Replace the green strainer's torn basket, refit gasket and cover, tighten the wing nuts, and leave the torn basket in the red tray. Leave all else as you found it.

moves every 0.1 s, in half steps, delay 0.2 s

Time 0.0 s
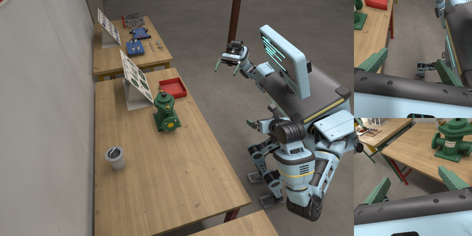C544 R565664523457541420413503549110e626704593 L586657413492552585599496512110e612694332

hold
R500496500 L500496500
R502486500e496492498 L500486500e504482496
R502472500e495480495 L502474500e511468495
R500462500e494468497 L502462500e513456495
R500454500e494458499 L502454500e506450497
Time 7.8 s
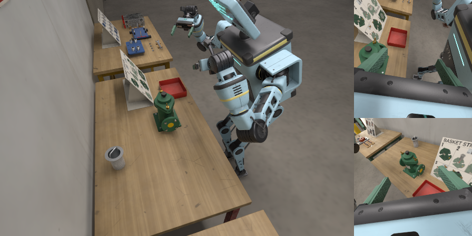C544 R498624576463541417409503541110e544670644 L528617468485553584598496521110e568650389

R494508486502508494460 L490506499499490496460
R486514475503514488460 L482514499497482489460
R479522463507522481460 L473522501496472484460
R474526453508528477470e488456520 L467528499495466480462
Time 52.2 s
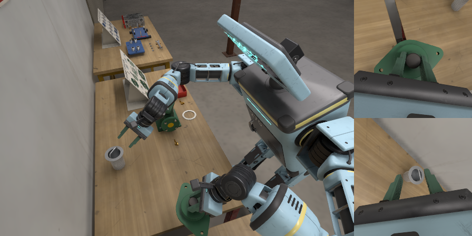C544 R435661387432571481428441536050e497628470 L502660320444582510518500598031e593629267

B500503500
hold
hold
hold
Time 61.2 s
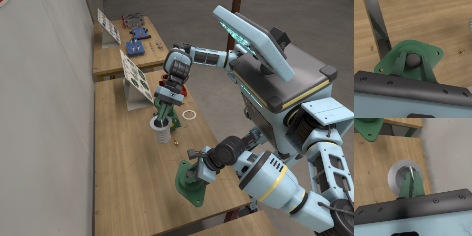C544 R474639401461571441422441480005e498619510 L501660349444582511519500598031e592629299

B490462499
B490461499
B490461499
B490461500
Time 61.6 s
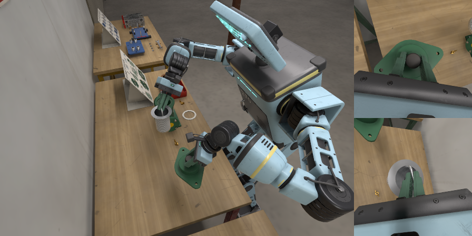C544 R474639418461571441422441480005e498619528 L500660366444582511519500598031e591629316

B490461500
B490461500
B490461499
B491462499
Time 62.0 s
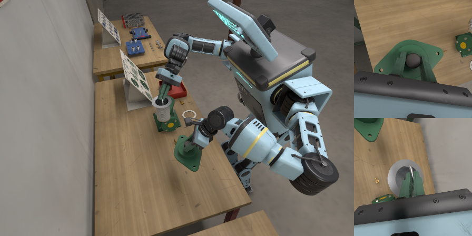C544 R473639436461571441422441480005e497618545 L500660384444582511519500598031e590629333

B491464499
B491466500
B491467500
B492468500
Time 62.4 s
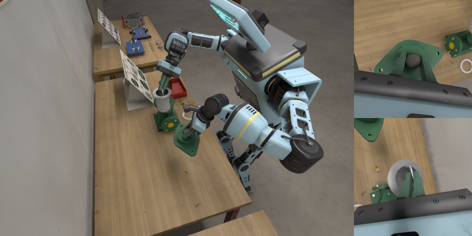C544 R472639454461571441422441481005e497619562 L499659402444582511519500598031e589629350

B493470499
B493473499
B493475500
B494478500
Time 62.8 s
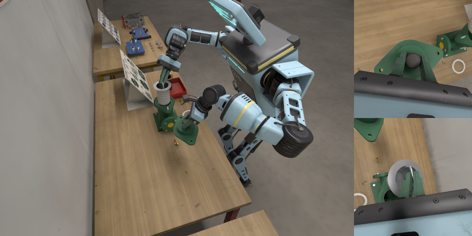C544 R472639468461571441422441481005e496618576 L498659416444582511519500598031e588629364

B495480500
B496483500
B497486500
B497489499
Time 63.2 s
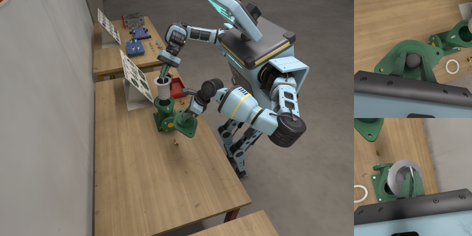C544 R472639477461571441422441481005e496618585 L498659425444582511519500598031e588629373

B498492500
B499495500
hold
hold
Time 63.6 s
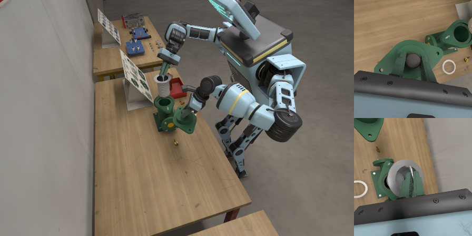C544 R472639482461571441422441481005e496618589 L498659430444582511519500598031e588629377

hold
hold
hold
hold
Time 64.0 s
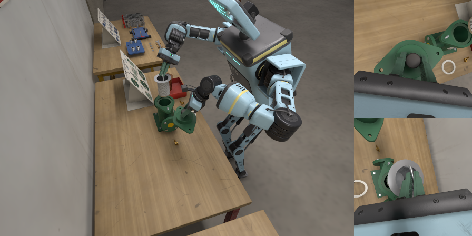C544 R471639482461571442422441481005e496618589 L498660430444582511519500598031e588629377

R498522506500498500500
R495544509
R495552509498498499500
R498544506
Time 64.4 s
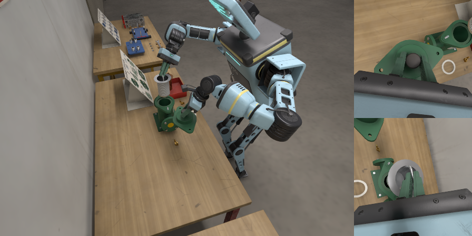C544 R471643483461571441422441480005e496621590 L498659430444582511519500598031e588629377

R501526502
hold
hold
R502498501
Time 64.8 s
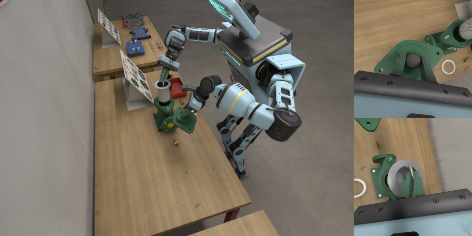C544 R470650484462571440422441480005e496625592 L498659430444582511519500598031e588629377

R502500501
R502510501
R502524501
R500536500
R500544500
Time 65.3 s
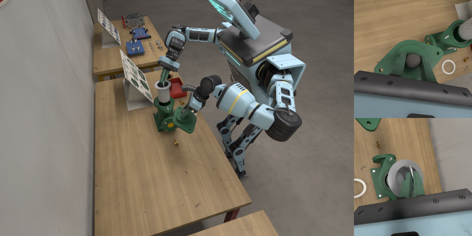C544 R471652483462571441422441480005e496627592 L498659430444582511519500598031e588629377

R501560502
R501572502e501534504
R501578502e501536502
R502576501e502538501
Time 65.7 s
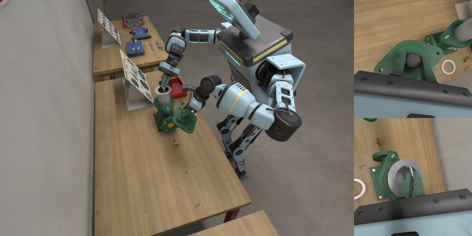C544 R471664483462571440422441480005e495633593 L498659430444582511519500598031e588629377

R502560501
R501540502
R501526502
R502520501
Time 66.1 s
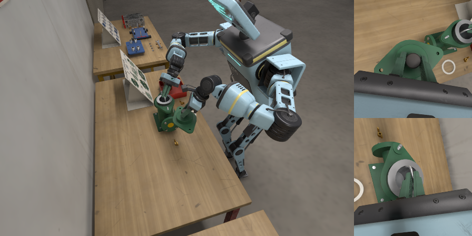C544 R471678483462571440422441480005e496640593 L498659430444582511519500598031e588629377

R500510500
hold
hold
hold
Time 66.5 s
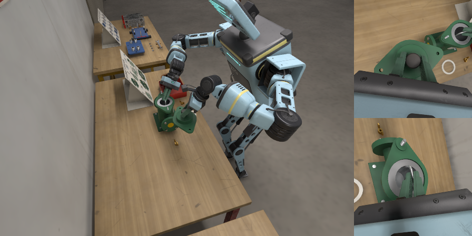C544 R471682483462571440422441480005e496642593 L498659430444582511519500598031e588629377

R501500502502500501525
hold
R502498501500500500500
hold
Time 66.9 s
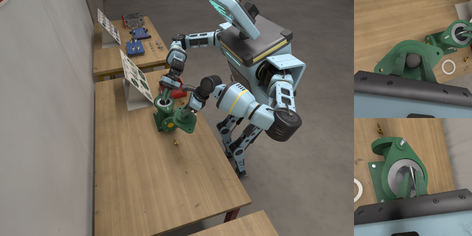C544 R471682484462571441422441480026e496642593 L498659430444582511519500598031e588629377

hold
R501498502
R505484505
R509464513
R515442521
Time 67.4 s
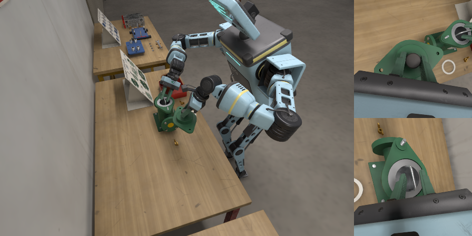C544 R471682484462571441422441480030e496641593 L498660430444582511519500598031e588629377

R525424530503502497500
R539442531509510490540e500452508
R557494526516520479540e496468484
R568544518522528473540e492492461
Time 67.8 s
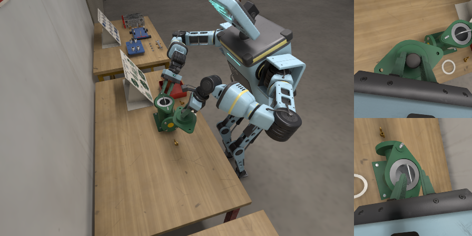C544 R475668489462572442421442481030e496633597 L498659430444582511519500598031e588629377

R572572511525532469540e490510445
R572584509525534468540e491522442
R574588510525534468500e495530443
R572588509525532468500e498532439
